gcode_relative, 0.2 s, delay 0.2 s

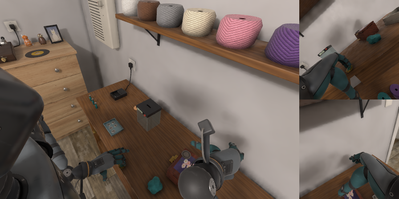R 490 -91 295, 53 58 -63, 73 -68 -1, 96, tips 15 -12 123, 21 106 124, 4 106 125, -13 107 122, -28 104 102. L 264 166 6, 47 -5 -88, -88 11 -47, 94, tips 18 31 114, 21 -78 125, 4 -78 125, -15 -128 112, -33 -115 94. Camera 175 -159 687, 49 59 -64, 78 -62 2

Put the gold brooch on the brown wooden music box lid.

T2 G91 G1 X1.5 Y-0.7 Z6.5 A-0.4 B-2.6 C0.0 S94.2
